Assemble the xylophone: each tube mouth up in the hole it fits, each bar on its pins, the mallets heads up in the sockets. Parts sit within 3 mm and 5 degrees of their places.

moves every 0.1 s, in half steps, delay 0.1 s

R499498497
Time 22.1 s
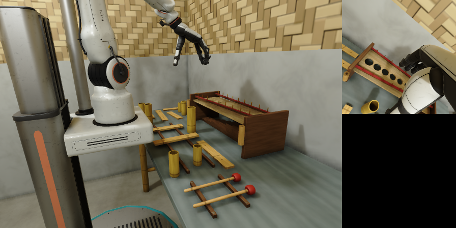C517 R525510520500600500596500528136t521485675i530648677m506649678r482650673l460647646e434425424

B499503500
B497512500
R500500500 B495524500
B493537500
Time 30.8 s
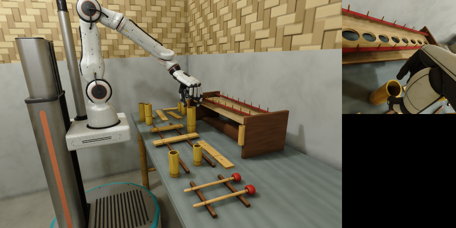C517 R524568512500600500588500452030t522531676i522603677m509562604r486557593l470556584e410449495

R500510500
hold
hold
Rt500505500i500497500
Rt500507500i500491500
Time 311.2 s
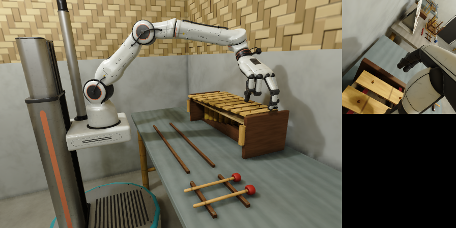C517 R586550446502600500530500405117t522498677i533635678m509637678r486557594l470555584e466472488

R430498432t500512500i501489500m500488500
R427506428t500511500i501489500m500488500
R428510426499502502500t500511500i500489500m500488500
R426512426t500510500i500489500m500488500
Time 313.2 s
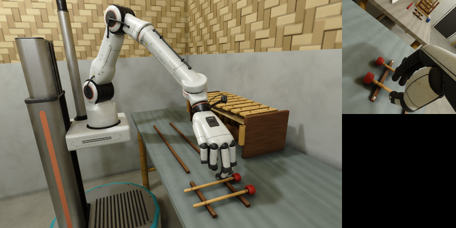C517 R530594389500600500528501404026t521543676i534590678m509590678r486557594l469556585e449465466

R499502502
hold
hold
Rt500502500i500497500m500497500
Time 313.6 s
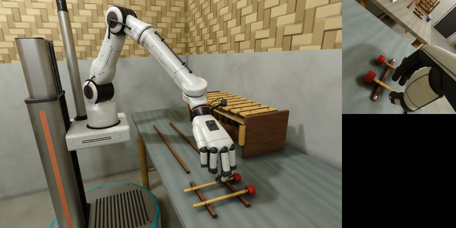C517 R530595389500600500528500404026t521543676i534590678m509590678r486557594l469556585e450465465

R500502500t500504499i499498499m500498499r500500499
R500506500t501514496i499493498m500493497r500500497l501500497
R499510502t500501500i500499500m500499500r500500499l501500500
R499510502t501509497i499495499m500495498r500500498l501500498
R499510502t502518494i499491497m499491496r500501496l500500497
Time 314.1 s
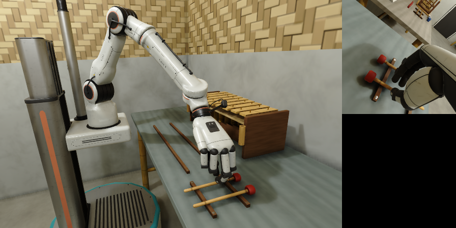C517 R530597389500600500528500404014t522551675i533586677m509586677r486557592l470556584e451466465

R498508499t500498501i500501501m500500501r500500501l500500501
R498508499t500501500i500500501m500499500r500501500l501500500
R497508501t498485505i501506502m501507503r500500503l500500503
R499510502r500500502
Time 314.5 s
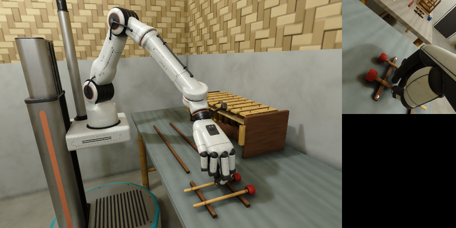C517 R530599389500600500528500404005t522556673i533583677m509582676r486558591l470556583e452467464

R499510502
R499510502t500497501
R499508502
hold
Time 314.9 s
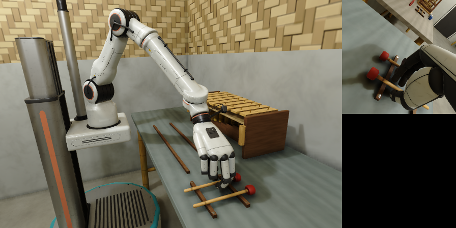C517 R530602389500600500528500404019t521546677i534586678m509586677r486557593l469556585e453468463

hold
hold
Rt500506500i500496501m500496501
hold
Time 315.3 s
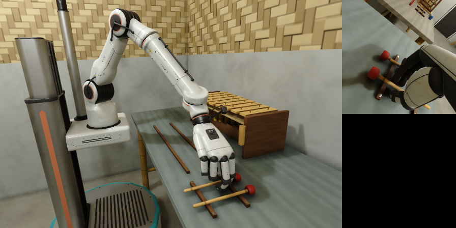C517 R530602389500600500528500404017t521547677i534585678m509586678r486557594l469556585e453468463

Rt500506500i500495500m500495500
Rt500506500i500493500m500494500
Rt500505500i500494500m500494500
Rt501506498i499497499m500497499
